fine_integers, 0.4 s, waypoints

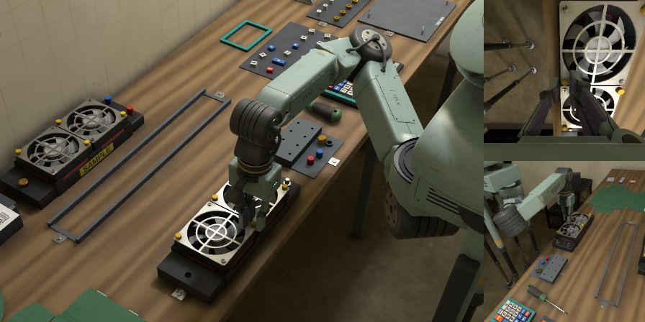R 500 122 83, 0 0 -100, 100 6 0, 18. Base. Camera 20 813 1025, 43 -59 -68, -80 -60 1
50016,12152,8339,21508,22872,-45,1808,0,0,0

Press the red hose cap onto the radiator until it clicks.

52217,-3564,9726,21498,22866,88,2209,-3,-12,-1
